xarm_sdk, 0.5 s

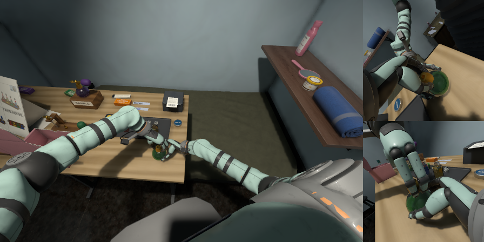R 417 -82 27, -4 88 -48, 100 3 -2, 62, tips 13 2 105, 18 75 105, 3 76 106. L 418 -79 69, 0 1 -100, 57 82 1, 25, tips 14 -21 104, 21 -58 105, 5 -58 105. Base. Head -24 48. Camera 89 -35 652, 57 -27 -77, -41 -91 2
right.set_servo_cartesian([417.3, -82.0, 27.5, -177.8, -61.2, 89.9])
right.set_gripper_position(650)
right.move_thumb(13.3, 1.7, 104.5)
right.move_index(18.2, 75.4, 105.4)
right.move_middle(3.3, 76.5, 105.6)
left.set_servo_cartesian([418.3, -78.5, 69.1, 179.5, -0.1, 145.2])
left.set_gripper_position(263)
left.move_thumb(13.9, -20.6, 104.4)
left.move_index(20.7, -58.5, 105.4)
left.move_middle(5.4, -57.9, 105.2)
base.move(0.0, 0.0, 0.0)
head.move(-24.1, 48.0)

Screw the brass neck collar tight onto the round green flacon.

right.set_servo_cartesian([417.0, -81.2, 26.1, -177.3, -61.0, 89.5])
right.set_gripper_position(496)
right.move_thumb(14.2, 30.7, 101.5)
right.move_index(17.0, 56.9, 104.4)
right.move_middle(3.7, 67.6, 105.5)
left.set_servo_cartesian([415.8, -77.3, 68.8, 179.5, 0.1, 198.4])
left.set_gripper_position(290)
left.move_thumb(13.6, -19.4, 104.4)
left.move_index(20.6, -58.6, 105.4)
left.move_middle(5.4, -59.1, 105.1)
base.move(-0.1, -0.1, 0.0)
head.move(-24.0, 47.9)
